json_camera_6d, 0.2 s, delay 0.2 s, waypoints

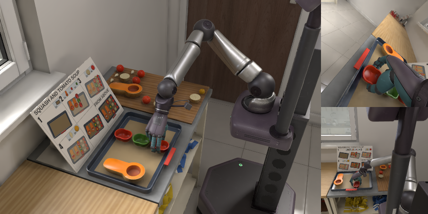R -3 157 1472, -1 78 63, -37 58 -72, 52, tips 15 13 125, 24 81 126, 6 80 125, -10 41 59, -21 41 53. Base. Camera 1080, 1 -78 -63
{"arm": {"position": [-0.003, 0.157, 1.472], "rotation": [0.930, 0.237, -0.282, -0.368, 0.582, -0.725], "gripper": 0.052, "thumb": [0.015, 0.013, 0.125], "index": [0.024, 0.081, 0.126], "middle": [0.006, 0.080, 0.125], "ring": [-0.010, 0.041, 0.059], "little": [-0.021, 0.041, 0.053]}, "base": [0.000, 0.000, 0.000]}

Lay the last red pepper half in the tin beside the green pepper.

{"arm": {"position": [-0.003, 0.158, 1.472], "rotation": [0.935, 0.229, -0.270, -0.354, 0.586, -0.729], "gripper": 0.058, "thumb": [0.015, 0.010, 0.125], "index": [0.024, 0.084, 0.126], "middle": [0.006, 0.083, 0.125], "ring": [-0.010, 0.041, 0.059], "little": [-0.021, 0.041, 0.053]}, "base": [0.000, 0.000, 0.000]}
